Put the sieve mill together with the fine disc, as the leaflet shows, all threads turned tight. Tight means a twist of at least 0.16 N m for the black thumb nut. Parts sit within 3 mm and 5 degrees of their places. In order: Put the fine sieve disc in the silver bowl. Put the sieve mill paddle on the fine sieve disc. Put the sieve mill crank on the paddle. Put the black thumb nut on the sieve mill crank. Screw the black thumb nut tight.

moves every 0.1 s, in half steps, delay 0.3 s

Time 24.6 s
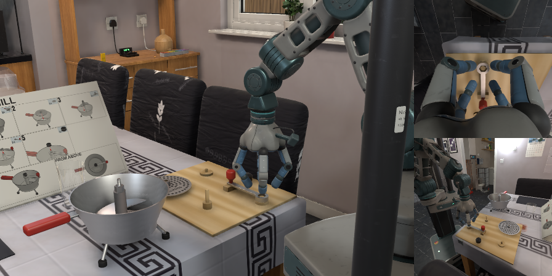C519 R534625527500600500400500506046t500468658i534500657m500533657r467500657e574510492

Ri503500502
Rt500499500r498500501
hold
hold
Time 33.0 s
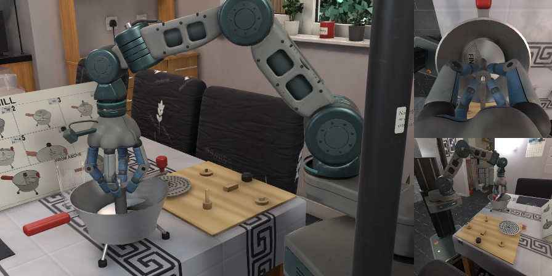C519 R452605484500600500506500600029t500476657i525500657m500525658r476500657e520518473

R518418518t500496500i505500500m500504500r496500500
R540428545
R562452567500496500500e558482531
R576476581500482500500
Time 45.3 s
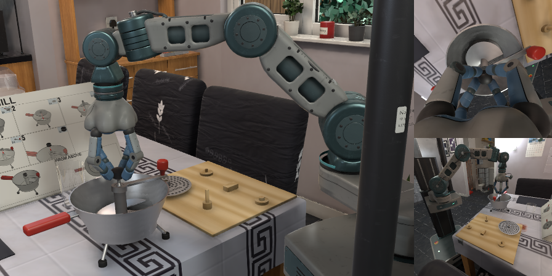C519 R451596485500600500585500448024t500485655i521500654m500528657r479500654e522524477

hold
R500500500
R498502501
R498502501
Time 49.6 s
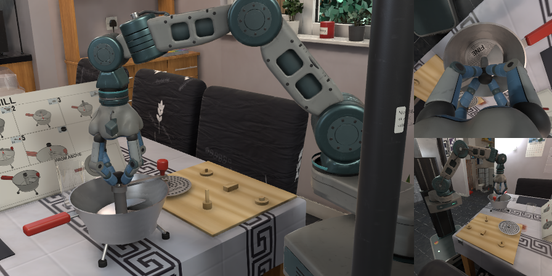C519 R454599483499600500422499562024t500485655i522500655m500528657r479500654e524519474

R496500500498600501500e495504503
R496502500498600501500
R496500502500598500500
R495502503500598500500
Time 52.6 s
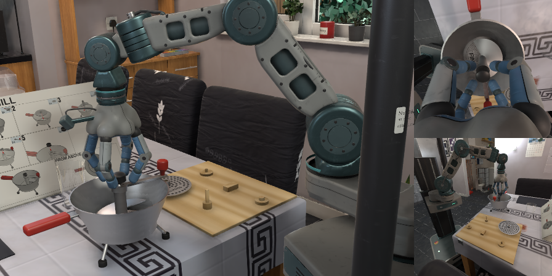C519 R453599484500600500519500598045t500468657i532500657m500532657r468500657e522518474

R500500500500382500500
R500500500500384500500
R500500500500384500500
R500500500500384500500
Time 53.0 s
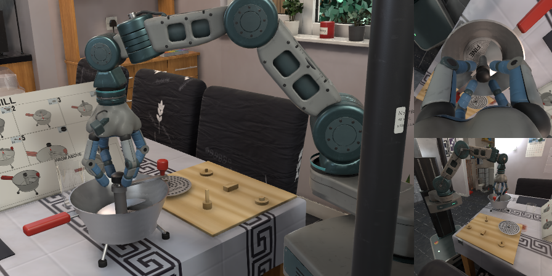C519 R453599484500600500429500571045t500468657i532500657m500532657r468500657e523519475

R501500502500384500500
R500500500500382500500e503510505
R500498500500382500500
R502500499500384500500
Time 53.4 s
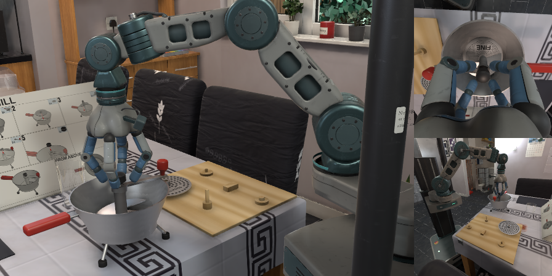C519 R453599484500600500400500492045t500468657i532500657m500532657r468500657e523520475

R500500500500384500500
R500500500500382500500
R500500500501382502500
R500500500501384502500
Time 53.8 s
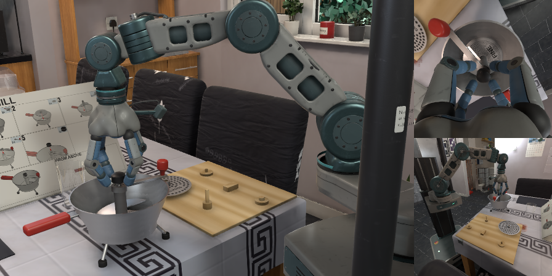C519 R453599484500600500441500419045t500468657i532500657m500532657r468500657e523522476

R502500499500384500500
R500500500500388500500
R500500500500406500500
R500498500500430500500
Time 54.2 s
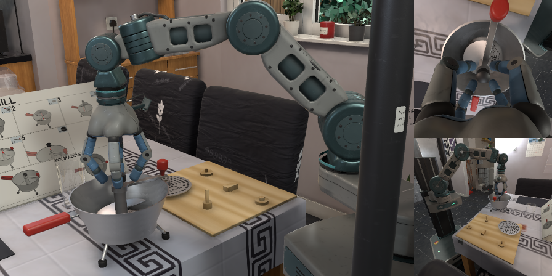C519 R453599484500600500524500403045t500468657i532500657m500532657r468500657e524523476

R500498500500462500500
hold
hold
hold
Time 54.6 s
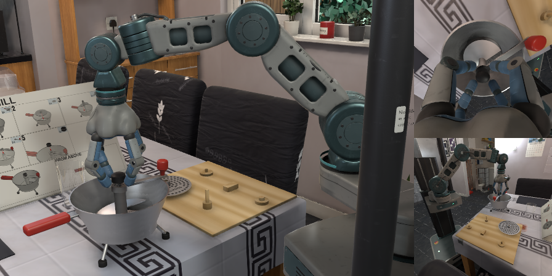C519 R453599484500600500581499441045t500468657i532500657m500532657r468500657e523523477

Rt500504500i495500500m500495500r505500500
R500500500500504500500
R500500500500510500500t500505500i495500500r505500500e501506502
R500500500500514500500t500505500i495500500m500495500r505500500e501506502
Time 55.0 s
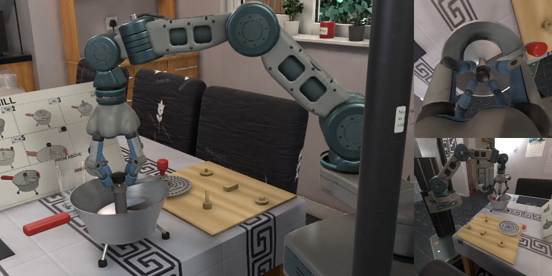C519 R453599484500600500584500445045t500468657i532500657m500532657r468500657e523523477

R503500501500524500500i495500500m500495500r505500500
R500500500501536502500t500505500i495500500m500495500r505500500
R500500500500554500500t500505500i495500500m500495500r501500500
R500500500500572500500t500505500i495500500m500500499r499500500
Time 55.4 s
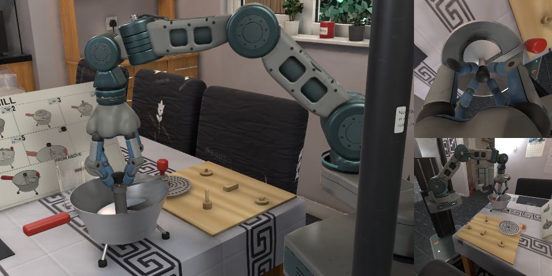C519 R453599484500600500579499438033t500474657i526500657m500526657r474500657e524524477

R500500500500592500500t500505497i490500495m500490495r511500495
R500500500500608500500t500511494i481500490m500480490r522500490
R500500500500614500500t500516490i474500484m500472484r529500484
R500500500500614500500m500473485r527500485
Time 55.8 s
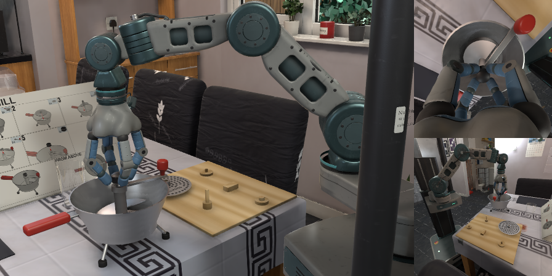C519 R453599484500600500544500410028t500477658i523500658m500524658r475500658e524523477

R500500500500614500500t500515492e500500500
R500498500500616500500
R500498500500616500500
R500498500500616500500
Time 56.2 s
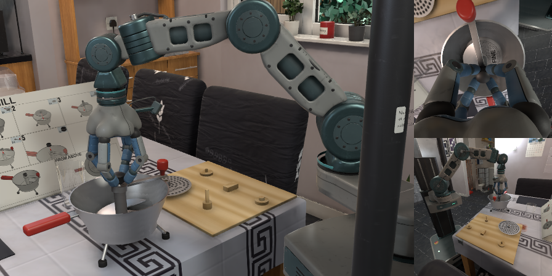C519 R453599484500600500473500404025t500478656i521500657m500522657r478500657e524522476

R501498502500614500500
R501498502500614500500
R501498502500616500500
R501498502500616500500
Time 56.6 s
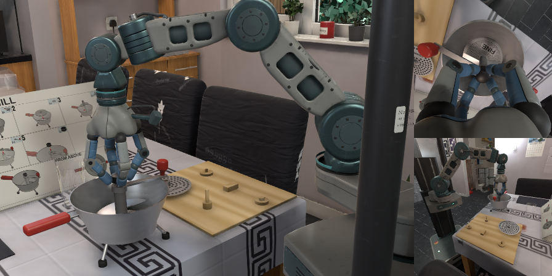C519 R453599484500600500406500467025t500478656i521500657m500522657r478500657e523521475

R501498502500614500500
R501498502498614501500
R501498502498616501500e499500503
R501498502500616500500
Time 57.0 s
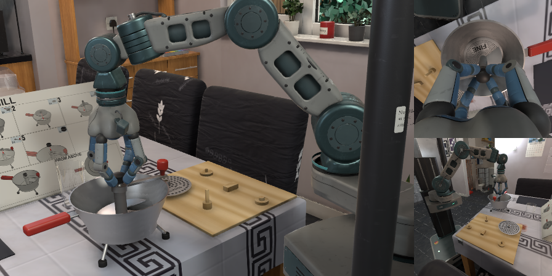C519 R453599484500600501413500549025t500478656i522500657m500522657r478500657e523520475

R501498502500616500500
R501498502500616500500
R501498502500614500500
R503498501500614500500
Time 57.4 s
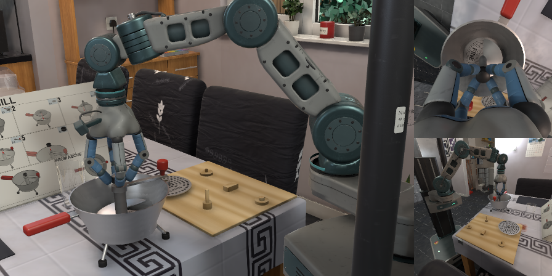C519 R452599484500600500479500598025t500478656i522500657m500522657r478500657e523519474

R503498501500616500500
R503498501500612500500
R503498501500592500500
R503498501500568500500
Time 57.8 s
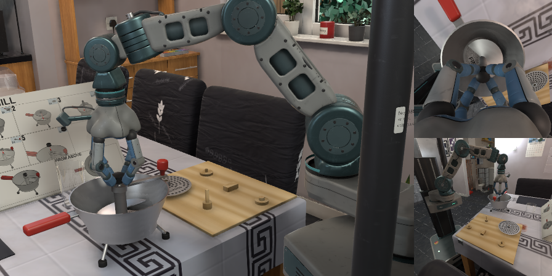C519 R452599484500600500559500580025t500478656i521500657m500522657r478500657e522518473

R503498501500538500500
R502498499500514500500
hold
hold
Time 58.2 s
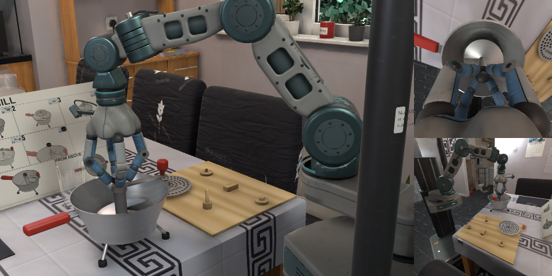C519 R452599484500600500595500532025t500478656i521500657m500522657r478500657e521517472

Rt500511495i480501490m500480490r520501490
R501498502500496500500t500504498i493500497m500493497r507500497
R501498502500494500500t500499500i501500500m500501500r499500500
R503498501501490502500t500497500i503500500m500503500r497500500
R502500499501472502500t500495500i505500500m500505500r495500500
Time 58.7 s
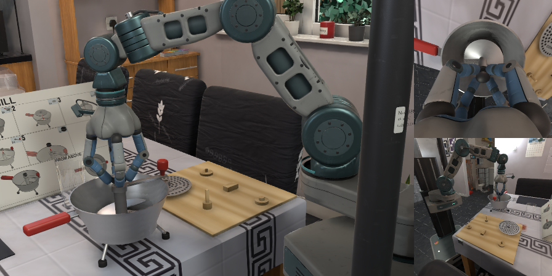C519 R452599484500600500596500529025t500478656i522500657m500522657r478500657e521517472

R500500500500450500500t500494500i508500500m500507500r494500500e504508507
R500500500500422500500t500494501i506500500m500505500
R501500502500400500500t500497501
R500500500500390500500
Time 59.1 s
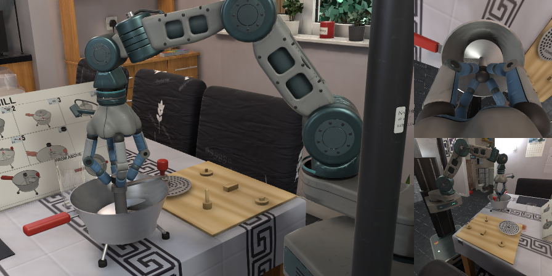C519 R453599484500600500592500539031t500474656i525500657m500525657r474500657e522516472

R499500498500388500500
R500500500500390500500
R500500500500390500500
R500500500500388500500
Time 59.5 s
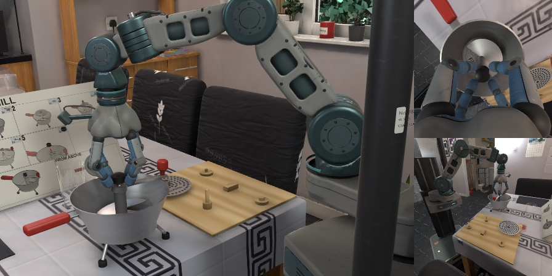C519 R453599484500600500547500588041t500469657i530500657m500530657r470500658e522518473

R500500500499388498500
R502500499500388500500
R500500500500390500500
R500498500500390500500e504510507
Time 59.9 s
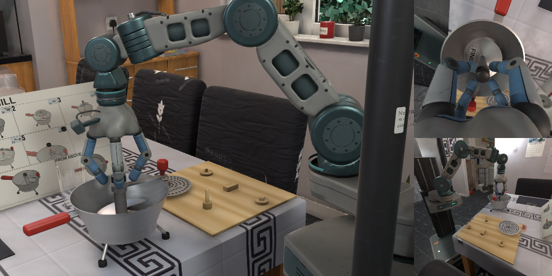C519 R452599484500600500478500598041t500469657i530500657m500530657r470500658e523519474

R500498500500388500500
R501500502500388500500
R500500500500390500500
R500500500500390500500
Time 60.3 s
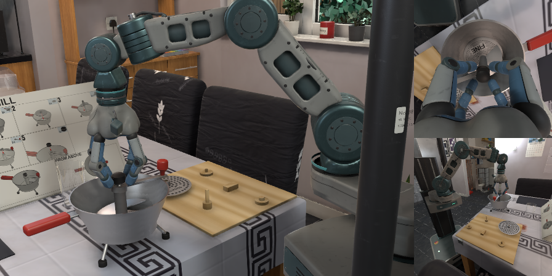C519 R452599484500600500409500541041t500469657i530500657m500530657r469500658e523520475

R500500500500388500500
R500500500500388500500
R500500500500390500500
R502500499500390500500
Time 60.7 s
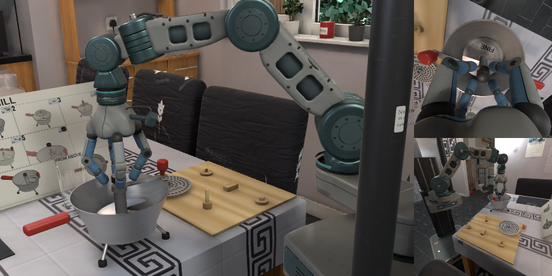C519 R453599484500600500408500461041t500469657i530500657m500530657r469500658e523521476

R502500499500388500500
R500500500501388502500
R500500500501390502500e501508502
R500500500500390500500
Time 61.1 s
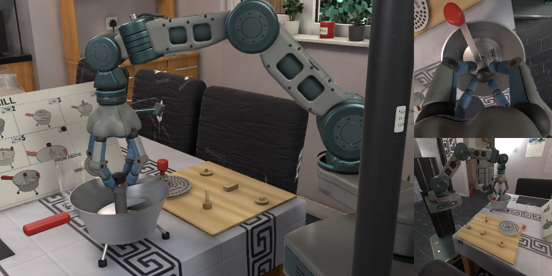C519 R453599484500600499466500406041t500469657i530500657m500530657r469500658e523522476

R500500500500392500500
R500498500500408500500
R502500499500432500500
R500500500500462500500
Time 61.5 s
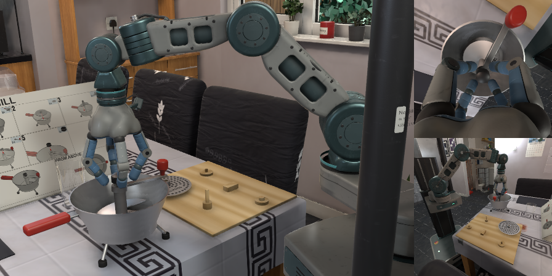C519 R453599484500600500546500411041t500469657i530500657m500530657r469500658e523524477

hold
hold
hold
R500500500501504502500t500505500i495500500m500496500r505500500
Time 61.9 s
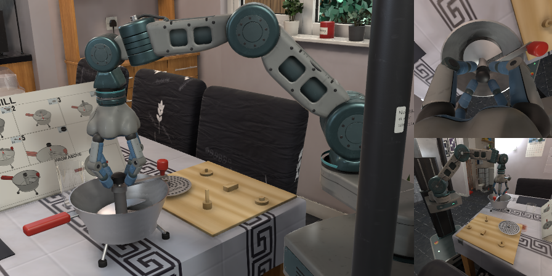C519 R453599484500600500583499444041t500469657i530500657m500530657r469500658e523524477

R500500500500506500500
R502500499500508500500t500505500r505500500
R500500500500514500500t500505500i495500500m500496500r505500500
R500500500500524500500t500505500i495500500m500496500r505500500
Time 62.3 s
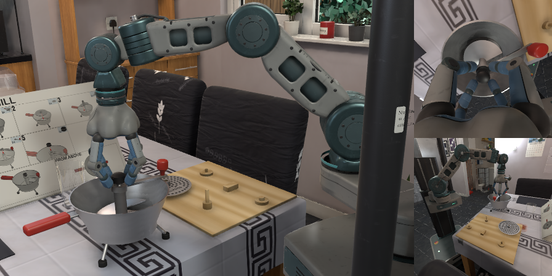C519 R452599484500600500584500446040t500470657i530500657m500529657r470500658e524524477

R500500500500536500500t500505500r505500500
R501500502500554500500t500501500i499500500m500500501r501500500
R503500501500572500500t500507497i490500495m500490496r511500495
R502500499500592500500t500513493i480500490m500480490r521500489e500502500
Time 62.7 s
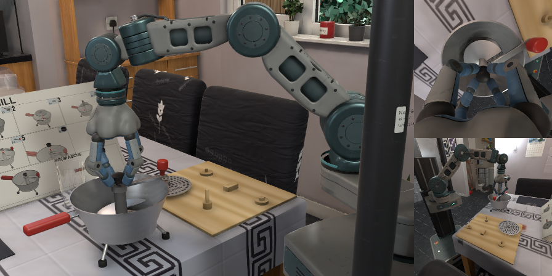C519 R452599484500600500577500437029t500477658i524500657m500525657r476500658e524524477

R500500500500608500500t500518490i473500485m500474485r528500484
R500500500500614500500i475500486
R500498500500616500500
R500498500500616500500i475500486r526500485
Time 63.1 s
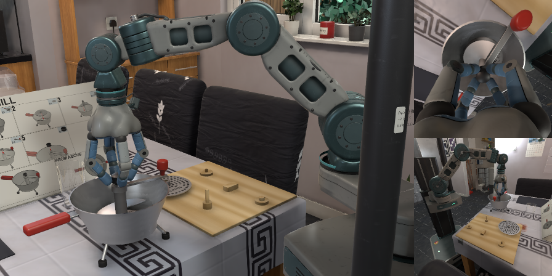C519 R453599484500600500536500407026t500478657i522500657m500523657r477500658e524523477

R500498500500614500500
R500498500500614500500
R500498500500616500500
R500498500500616500500
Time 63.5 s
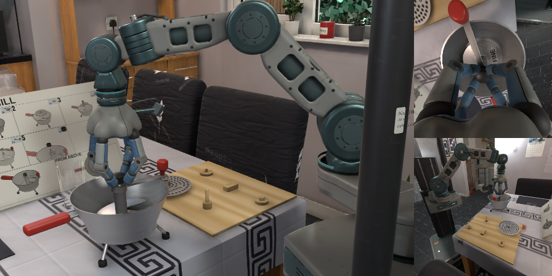C519 R453599484500600500454500411025t500479657i522500657m500523657r478500657e524522476

R500498500500616500500e498500501
R501498502500616500500
R501498502500614500500
R499498503500614500500
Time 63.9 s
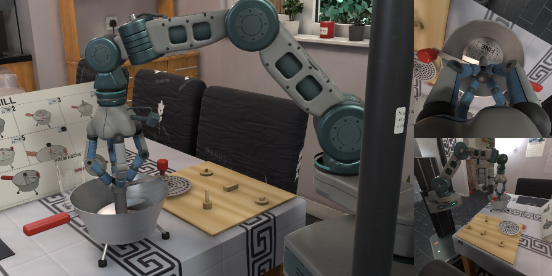C519 R453599484500600500406500466025t500479657i522500657m500522657r478500657e523521475

R501498502500616500500
R501498502500616500500
R501498502500616500500
R501498502500616500500
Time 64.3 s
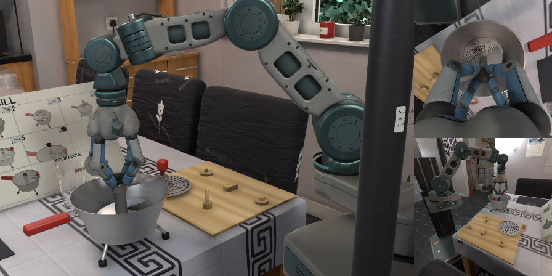C519 R453599484500600500412500548025t500479657i522500657m500522656r478500657e523520475

R501498502501616502500
R501498502501616502500
R501498502500616500500e500500500
R501498502500614500500
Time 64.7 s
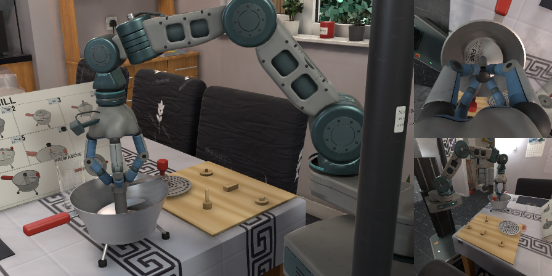C519 R453599484501600500489500599025t500479657i522500657m500522656r478500657e522519474

R501498502500610500500
R501498502500594500500
R501498502500570500500
R503498501500538500500
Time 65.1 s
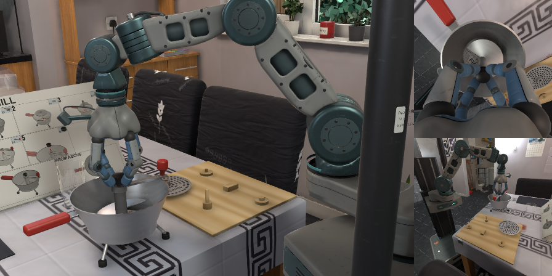C519 R452599484500600500568500574025t500479657i522500657m500522656r478500657e522518473

hold
R501498502500502500500
hold
hold
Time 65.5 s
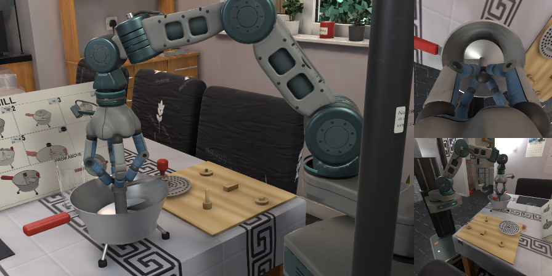C519 R452599484500600500595500530025t500479657i522500657m500522656r478500657e522517473

R501498502500498500500t500508496i487500494m500487494r514500494
R501498502500496500500t500499500i501500500m500499500r501500500
R501498502500494500500t500498500i502500500m500502500r498500500
R501500502500490500500t500496500i504500500m500504500r496500500
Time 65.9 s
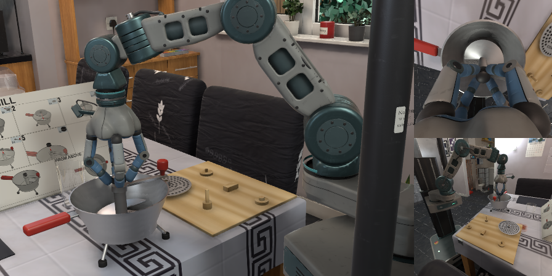C519 R452599484500600500596500529025t500479657i522500657m500522656r478500657e522517473

R500500500500472500500t500494500i506500500m500507500r494500499
R502500499500448500500t500493500i506500500m500507500r493500499
R502500499500422500500t500496500m500504500r495500499
R500500500500400500500r498500500
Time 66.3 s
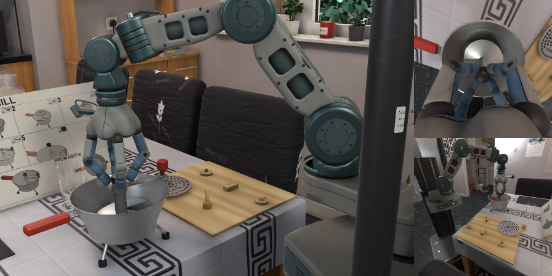C519 R452599484500600500594500535031t500475657i525500657m500525657r474500658e522517473

R500500500500390500500
R500500500500388500500
R502500499500388500500
R500500500500390500500
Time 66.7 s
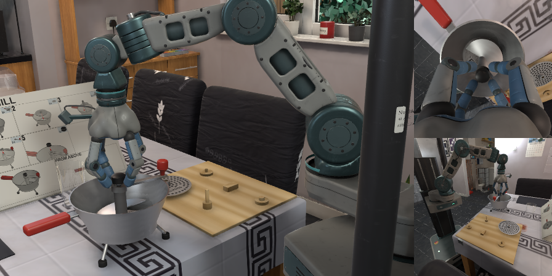C519 R453599485500600500556500583042t500470657i530500657m500531657r469500657e522518473

R500498500500390500500
R500500500500388500500e502512508
R500500500500388500500
R500500500500388500500
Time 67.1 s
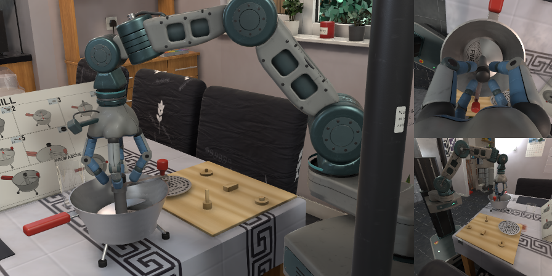C519 R453599484500600500478500598042t500470657i530500657m500531657r469500657e522519474

R499500498500388500500
R500500500500390500500
R501498502500390500500
R500500500500388500500
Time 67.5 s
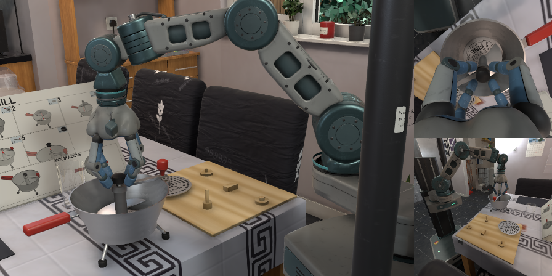C519 R452599484500600500413500549042t500470657i530500657m500531657r469500657e523520475

R500500500500388500500
R500500500500388500500
R502500499500390500500
R502500499500390500500
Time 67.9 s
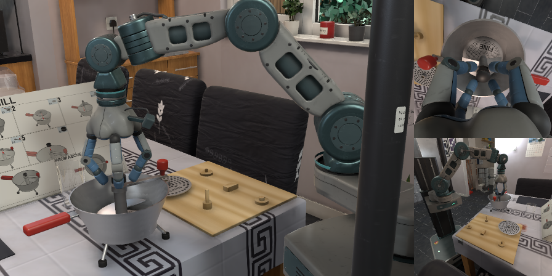C519 R452599484500600500402500480042t500470657i530500657m500531657r469500657e523521476

R500498500500388500500
R500498500500388500500e502512504
R500500500500388500500
R500500500501390502500
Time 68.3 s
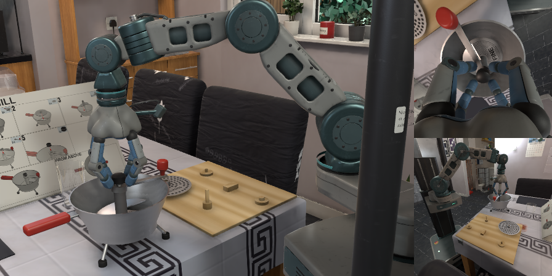C519 R453599484500600499457499410042t500470657i530500657m500531657r469500657e523522476

R499500498501390502500
R500500500500392500500
R501500502500408500500
R501500502500432500500
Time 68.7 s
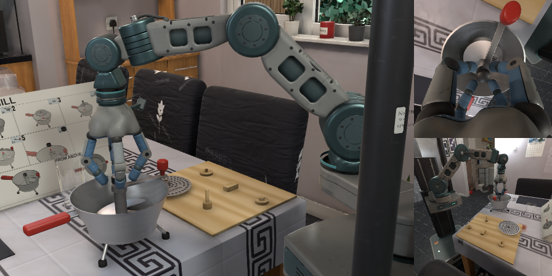C519 R452599484500600500537500407042t500470657i530500657m500531657r469500657e523524477

R502500499500462500500
hold
R500500500
hold
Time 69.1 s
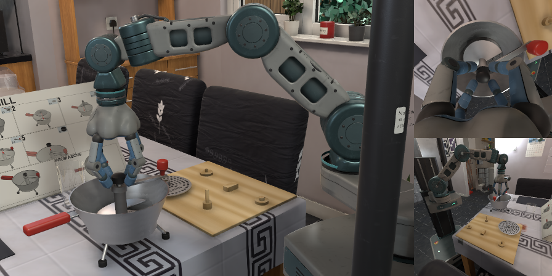C519 R453599484500600500583500445042t500470657i530500657m500531657r469500657e523524477

hold
R500500500500502500500t500504500i496500500m500496500r504500500
R500500500501504502500
R500500500500510500500t500504500r504500500
R500500500500514500500t500504500i496500500m500496500r504500500
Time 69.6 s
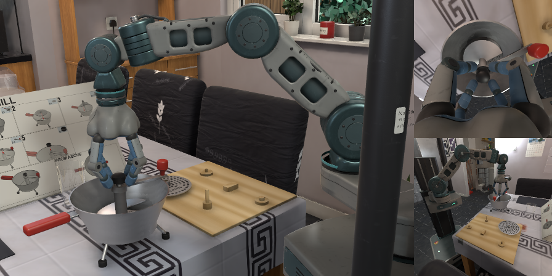C519 R453599484500600500585499447042t500470657i530500657m500531657r469500657e523524477

R500500500500524500500t500504500i496500500m500496500r504500500
R502500499500536500500t500504500i496500500r504500500
R500500500500554500500t500504500i496500500m500496500r504500500
R500500500500572500500t500499500i501500500m500496500r499500500
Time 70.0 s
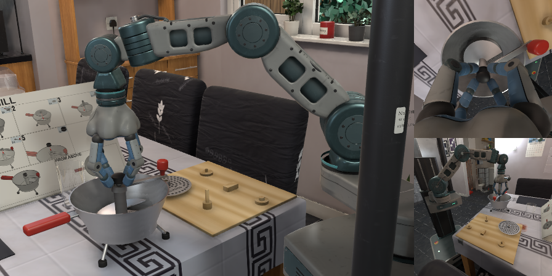C519 R452599484500600500580500440032t500475657i525500657m500526657r474500657e523524477

R500500500500592500500t500505497i491500496m500491496r509500496
R500500500500608500500t500512494i481500491m500482491r519500491
R500500500500614500500t500518491i473500485m500475485r527500485e498502501
R500498500500616500500r525500486
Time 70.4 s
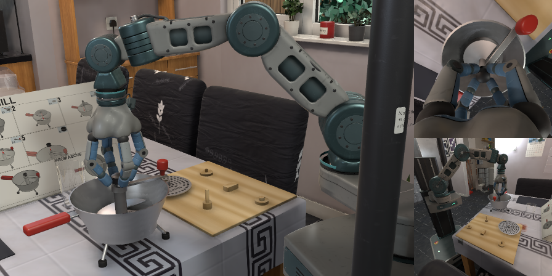C519 R453599484500600500553500415028t500477658i524500658m500524658r476500658e524523477

R501498502500616500500
R500498500500616500500i475500486
R500498500500616500500
R500498500500614500500
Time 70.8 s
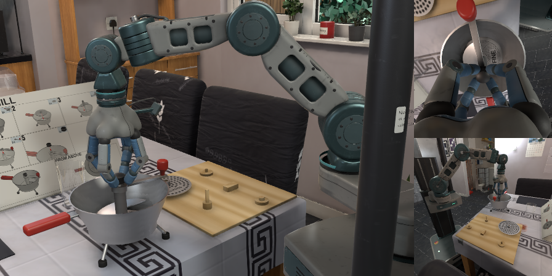C519 R453600484500600500464500407025t500478656i522500657m500522657r478500657e524523476

R500498500500614500500
R501498502500616500500
R501498502500616500500
R501498502500616500500
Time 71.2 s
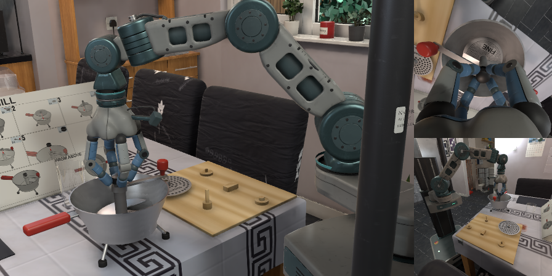C519 R453600484500600500410500456025t500478656i522500657m500522656r478500657e523522475

R501498502500616500500e501500502
R501498502500616500500
R501498502500614500500
R500498500500614500500
